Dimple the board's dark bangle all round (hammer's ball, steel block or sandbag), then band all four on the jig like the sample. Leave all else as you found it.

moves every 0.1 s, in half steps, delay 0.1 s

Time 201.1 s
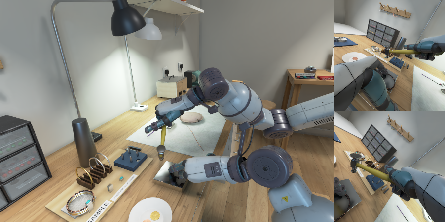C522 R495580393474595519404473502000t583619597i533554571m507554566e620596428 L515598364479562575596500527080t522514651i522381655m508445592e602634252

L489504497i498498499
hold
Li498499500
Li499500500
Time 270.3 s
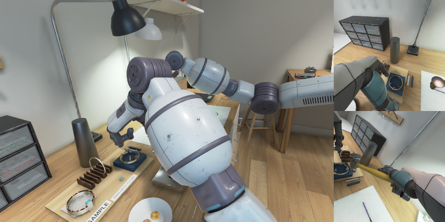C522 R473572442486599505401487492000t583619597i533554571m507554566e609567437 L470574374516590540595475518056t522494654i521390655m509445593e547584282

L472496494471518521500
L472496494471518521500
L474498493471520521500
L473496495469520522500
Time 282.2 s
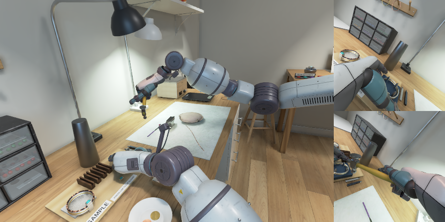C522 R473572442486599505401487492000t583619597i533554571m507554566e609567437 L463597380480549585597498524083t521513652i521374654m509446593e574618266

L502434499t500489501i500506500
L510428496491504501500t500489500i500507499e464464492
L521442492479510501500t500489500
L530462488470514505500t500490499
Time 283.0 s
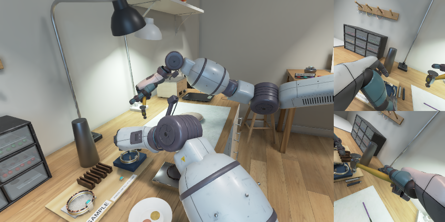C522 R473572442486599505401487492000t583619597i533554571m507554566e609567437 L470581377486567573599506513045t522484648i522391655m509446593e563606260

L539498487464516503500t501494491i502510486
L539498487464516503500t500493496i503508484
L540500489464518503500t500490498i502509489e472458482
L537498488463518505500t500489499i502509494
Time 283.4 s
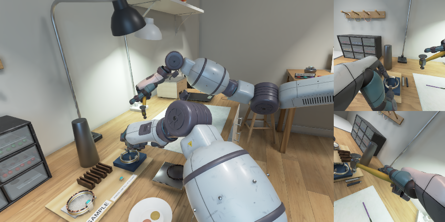C522 R473572442486599505401487492000t583619597i533554571m507554566e609567437 L478582374490582556599512500028t524474634i523405641m509446593e558599256

L537498488464516503500t500495500i501510499
L540500489464516503500i501510500
L540500489464516503500t500499500i501510500
L540500489464516503500t501495500i501505500
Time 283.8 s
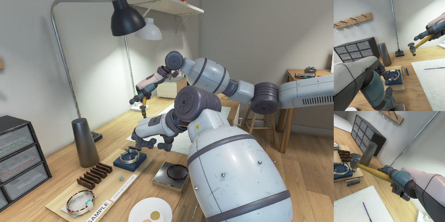C522 R473572442487599505401487492000t583619597i533554571m507554566e609567437 L487583370492594532598513484013t524466633i526419635m509446593e553592254

L540502489465516505500t500501499i500502499
L539506490465516505500t501496498i501507497m500500497
L537516491467514504500t500501500i500501500m499500500
L525532494478510502500t500498501m500500501e493488497
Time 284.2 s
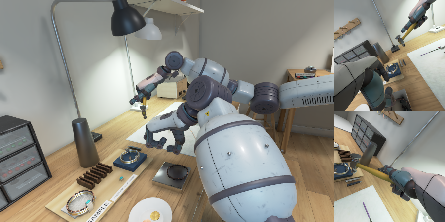C522 R473572442487599505401487492000t583619597i533554571m507554566e609567437 L495584367491599510595512470007t524463632i527425634m509446591e550586254

L511546498t500498501m500500502
L502536499t500494498i501506498m500500499
L500516500499500498500t500499500i500500501m500499500
Lt500498499i500502499m500500499
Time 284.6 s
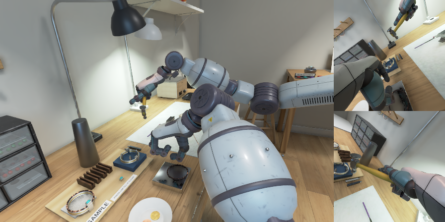C522 R473572442487599505401487492000t583619597i533554571m507554566e609567437 L497591366490599503594510467003t524459632i527427634m509446592e550586253

Lt500501501i500497501m500500501
hold
L499510498i500498501
L497528499
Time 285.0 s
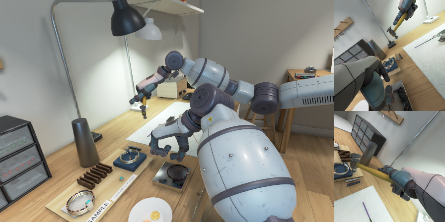C522 R473572442486599505401487492000t583619597i533554571m507554566e609567437 L497591366491600503594510467004t524460633i527425635m509446593e550586253

L497544499
L497550499
L499540498501500502500
L499522498
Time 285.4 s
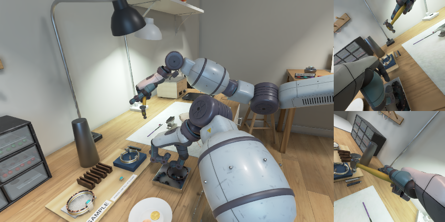C522 R473572442486599505401487492000t583619597i533554571m507554566e609567437 L497599366491600502594509467005t524460633i527424635m509446593e552589252

hold
hold
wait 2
L500504500
L501506502
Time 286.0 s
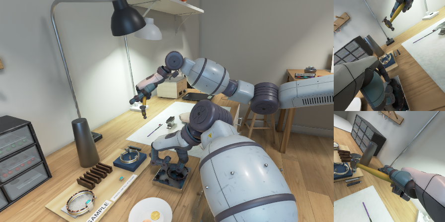C522 R473572442486599505401487492000t583619597i533554571m507554566e609567437 L497601366490599503594510467005t524460633i527424635m509446593e553591251

L501508502
L500508500
L502508499
L502508499
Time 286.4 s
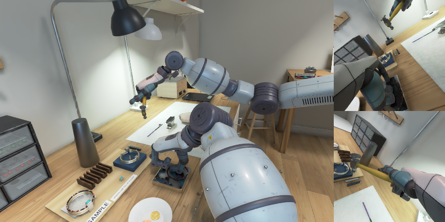C522 R473572442486599505401487492000t583619597i533554571m507554566e609567437 L497602366490599503594510467005t524460633i527424635m509446593e553591251

L500500500
hold
hold
hold
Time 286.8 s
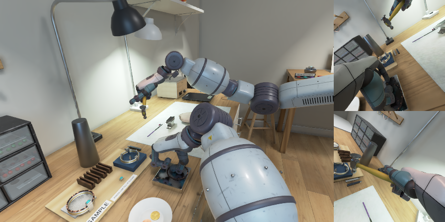C522 R473572442486599505401487492000t583619597i533554571m507554566e609567437 L497603366490599503594510467004t524459633i527424635m509446593e554591251

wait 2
Lt500498501i500502500
Lt500495500i500505500
hold
Lt500496500i501505500
Lt500497500i501505500
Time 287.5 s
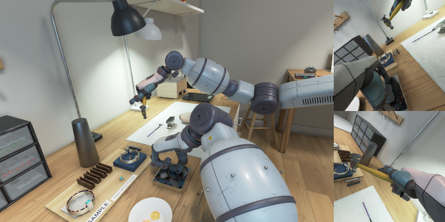C522 R473572442486599505401487492000t583619597i533554571m507554566e609567437 L497603366490599503594510467000t524455633i527428635m509446593e554591251

Li501505500
Lt500497500i500505500
Lt500496500i500503500
L500502500t500499500i500501500
Lt501497498i501504498m500500499
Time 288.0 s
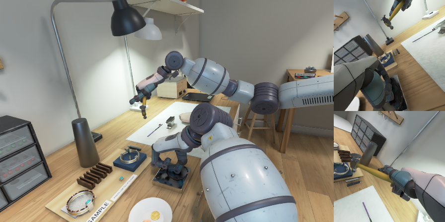C522 R473572442486599505401487492000t583619597i533554571m507554566e609567437 L497603366490599503594510467000t524453633i528434636m509446593e554591251

Lt501494496i502508495m500501496
Lt501491495i502510494
Lm500500496
Lt501490495i501509495m500500496
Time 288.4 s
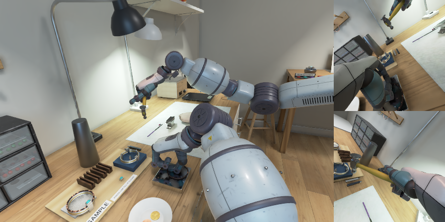C522 R473572442486599505401487492000t583619597i533554571m507554566e609567437 L497603366490599503594510467000t525452633i529435635m509447589e554592251

Lm500500496
L500500500m500500496
L500494500m500500496
L500486500
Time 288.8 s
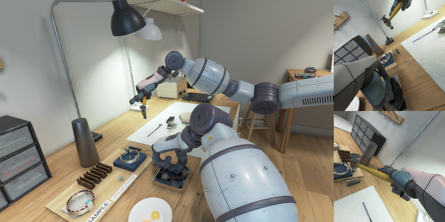C522 R473572442486599505401487492000t583619597i533554571m507554566e609567437 L497603366490599503594510467000t524452633i528435635m509446585e554592251

L500470500m500500496
L500452500
L497436502501500497500
L490424504m500499498
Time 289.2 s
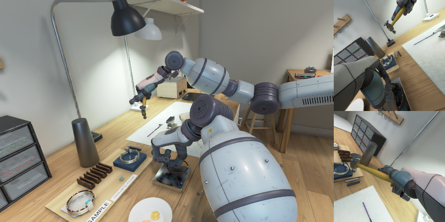C522 R473572442487599505401487492000t583619597i533554571m507554566e609567437 L497597366490599503594511467000t524452633i528435635m509446581e552590252

L470432512500500493500e471460533
L443454526500500488500e469458545
L421478536500500486500
L411492539500500486500
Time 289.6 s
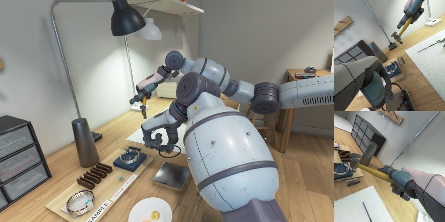C522 R473572442486599505401487492000t583619597i533554571m507554566e609567437 L489584369496600503594505467000t524452633i528435635m509445579e547582258

L409498539502498485500
L409498539503498486500
L410498540503498486500
L410500540501500487500
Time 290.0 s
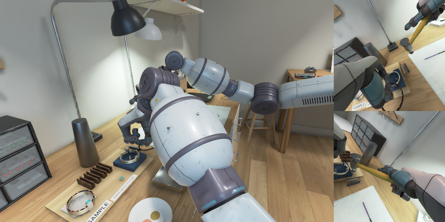C522 R473572442486599505401487492000t583619597i533554571m507554566e609567437 L472584377508600504594494467000t524452633i528435635m509445579e543576273

L416506536501500487500e485448571
L428514531502498492500
L451514519501498494500
L478508509
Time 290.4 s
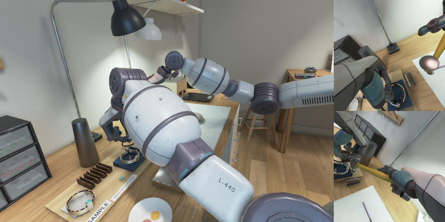C522 R473572442486599505401487492000t583619597i533554571m507554566e609567437 L456585384517598505594485468000t524452633i528435635m509445579e540565288

L494502502
hold
hold
L497514499502500518500
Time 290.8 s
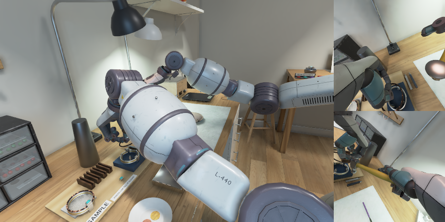C522 R473572442486599505401487492000t583619597i533554571m507554566e609567437 L455586385517598505594485468000t524452633i528435635m509445579e540564291

L497528499504502533500
L497538499504502540500
L498532501503502538500
L501522502502502525500
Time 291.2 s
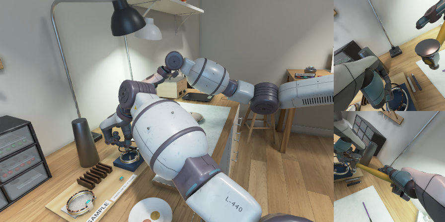C522 R473572442487599505401487492000t583619597i533554571m507554566e609567437 L453590385500600507594502467000t524452633i528435635m509445579e542572284

L501510502
hold
hold
hold
L502502499
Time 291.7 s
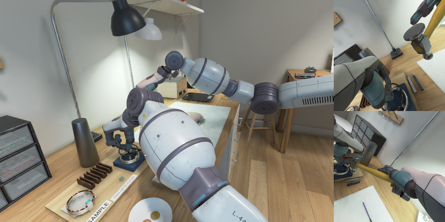C522 R473572442486599505401487492000t583619597i533554571m507554566e609567437 L453593385489599507593513466000t524452633i528435635m509445579e543576280

L503506501497498499500
L501510502
L501512502
L500512500
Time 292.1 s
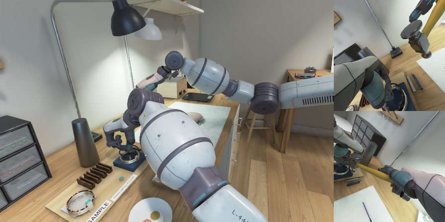C522 R473572442486599505401487492000t583619597i533554571m507554566e609567437 L453594386489599506594512467000t524452633i528435635m509445579e543576281

L500512500
L500510500
L500512500
L500510500
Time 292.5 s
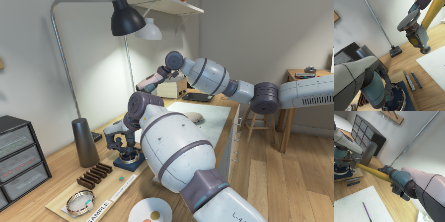C522 R473572442486599505401487492000t583619597i533554571m507554566e609567437 L453597386489599506594512467000t524452633i528435635m509445579e544577281

L500510500
L500506500
hold
hold
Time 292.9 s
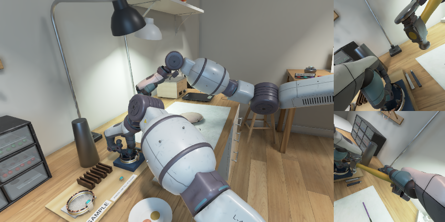C522 R473572442486599505401487492000t583619597i533554571m507554566e609567437 L453598385489599506594512467000t524452633i528435635m509445579e544578281

hold
L503500501501500502500
L504500500505500504500
L504500500511500510500
L503500498515500512500e510522468
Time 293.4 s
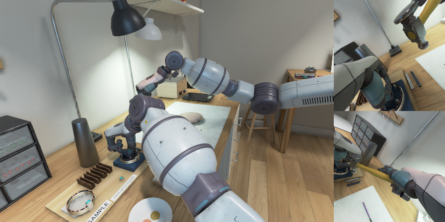C522 R473572442486599505401487492000t583619597i533554571m507554566e609567437 L453598386488599507593514467000t524452633i528435635m509445579e544579280

L503502498513500509500
Lt501494497i501507496m500499501
hold
Lt502493497m500500502
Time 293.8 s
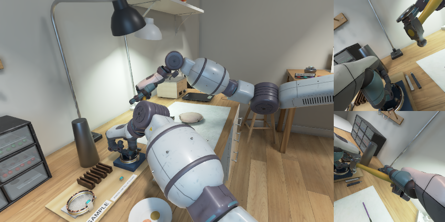C522 R473572442486599505401487492000t583619597i533554571m507554566e609567437 L453598386482597515592522468000t524452633i528435636m509445579e546582275

Lt502492496i502508495
Lt501496498i501504498
Lt500501500i500501500m500500499
Li500499500
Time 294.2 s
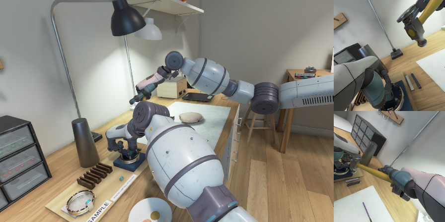C522 R473572442486599505401487492000t583619597i533554571m507554566e609567437 L453598386482597515592521468000t524452633i528435636m509445581e546582275

Lt500501500i500499500
L500500500t500501500i500499500
Lt500502500i499498500
Lt500505500i499494500m500500501
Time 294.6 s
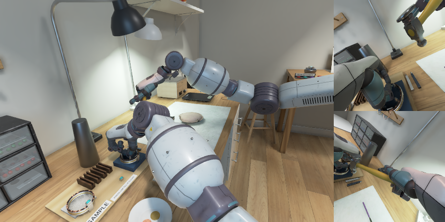C522 R473572442486599505401487492000t583619597i533554571m507554566e609567437 L453598386483597515592521468000t524453633i528433636m509445580e546582275

Lt500509500i498490499m500501506
Lt500510500i498489499m500501509
Lt500506500i499493500m500501509
Lm500500507
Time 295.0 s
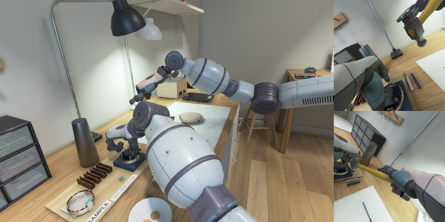C522 R473572442486599505401487492000t583619597i533554571m507554566e609567437 L453598386483597515592521468005t524461633i526424635m509446585e546582275

hold
Lm500499503
hold
L500494500
L500482500
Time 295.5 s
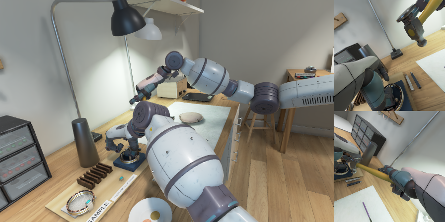C522 R473572442486599505401487492000t583619597i533554571m507554566e609567437 L453598386483597515592521468010t524463633i526421635m509446592e546582275

L501462497
L503442489497500499500
L506444468494500499500
L511468439492500498500
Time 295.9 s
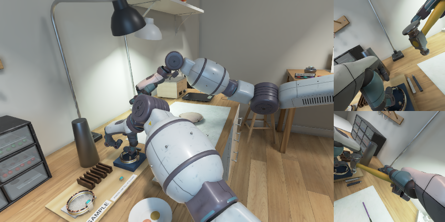C522 R473572442487599505401487492000t583619597i533554571m507554566e609567437 L454592385483597514592521468010t524463633i526421635m509445593e545580275

L517496414491500496500e499496430
L516506405488500496500e503496422
L516510412488500496500e506498430
L515522429490500495500e509504443
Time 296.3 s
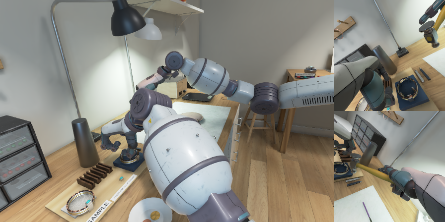C522 R473572442487599505401487492000t583619597i533554571m507554566e609568437 L456588370484598508593518467010t524463633i526421635m509445593e544578263

L510526451
L502516477496500498500
hold
hold
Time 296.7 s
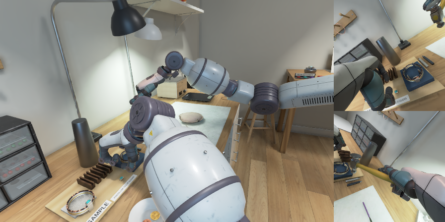C522 R473572442487599505401487492000t583619597i533554571m507554566e609568437 L458592359486599503593515466010t524463633i526421635m509445593e546579254

hold
L502520499501500497500
L500542500500498496500
L500558500498498494500
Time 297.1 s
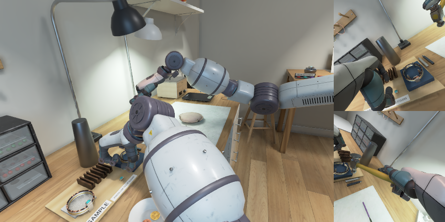C522 R473572442486599505401487492000t583619597i533554571m507554566e608568437 L458592359486599503593514466010t524463633i526421635m509445593e546579255

L500552500
L500532500
L500512500
hold
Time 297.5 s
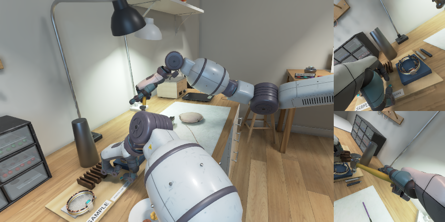C522 R473572442487599505401487492000t583619597i533554571m507554566e608568437 L458603359489599502594511467010t524463633i526421635m509445593e548583255

hold
hold
L501502497
L501506497
L500508500
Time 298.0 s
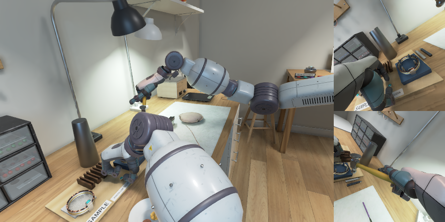C522 R473572442486599505401487492000t583619597i533554571m507554566e608568437 L458603359489599502594511467010t524463633i526421635m509445593e548583255

L498510501
L500508500
L500508500
L500506500
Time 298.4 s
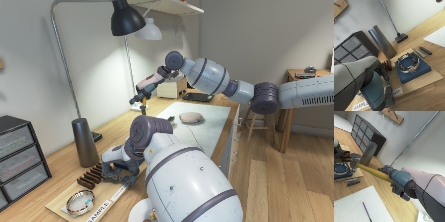C522 R473572442487599505401487492000t583619597i533554571m507554566e609568437 L458605359489599502594511467010t524463633i526421635m509445593e548584255

L500500500
Lt501500501
Lt501500501
hold
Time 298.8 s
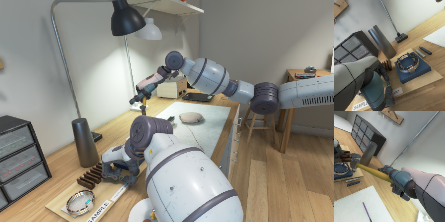C522 R473572442486599505401487492000t583619597i533554571m507554566e609568437 L458605359489599502594511467010t524463633i526421635m509445593e548584255

L500500500
hold
Lt500499500i500502500
Lt500495500i501505500
hold
Li501505500
Lt500497500i500505500
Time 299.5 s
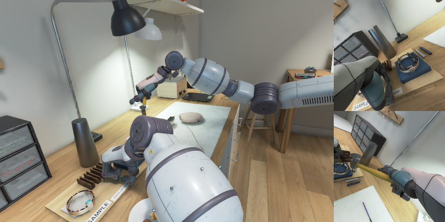C522 R473572442486599505401487492000t583619597i533554571m507554566e609568437 L458605359489599502594511467003t524459633i527425635m509445593e548584255

Li500505500
Lt500497500i500505500
Lt500496500i501505500
Lt500500499i500501499
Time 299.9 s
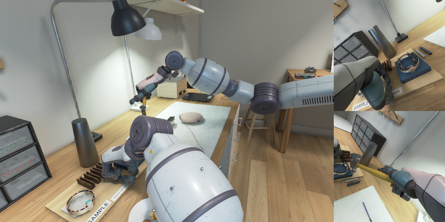C522 R473572442486599505401487492000t583619597i533554571m507554566e608568437 L458605359489599502594511467000t524457634i527431636m509445593e548584255

Lt501498498i501502498m500500498
L500502500t501496497i501504497m500501496
L500502500
Lt500495498i500505498m500500496
